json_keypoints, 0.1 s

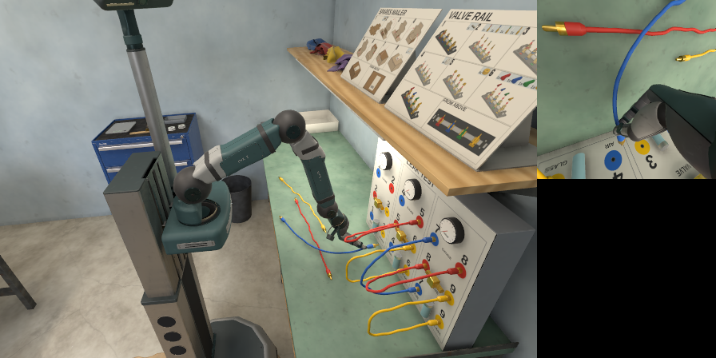R 641 45 73, 78 -41 -48, -10 67 -73, 0, tips 17 34 126, 17 51 125, 6 45 63. Base. Camera 264 -769 909, 3 86 -52, 100 -7 -6
{"arm": {"points": [547.6, 93.3, 130.5, 642.2, 37.8, 80.7, 640.2, 51.2, 66.0], "thumb": [17.3, 34.4, 125.7], "index": [16.7, 50.9, 125.5], "middle": [6.1, 44.6, 62.9]}, "base": [0.0, 0.0, 0.000]}

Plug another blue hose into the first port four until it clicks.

{"arm": {"points": [569.8, 78.1, 132.1, 662.8, 20.6, 81.7, 660.6, 33.6, 66.8], "thumb": [20.3, 77.0, 103.6], "index": [24.7, 13.9, 102.4], "middle": [6.1, 44.4, 63.5]}}
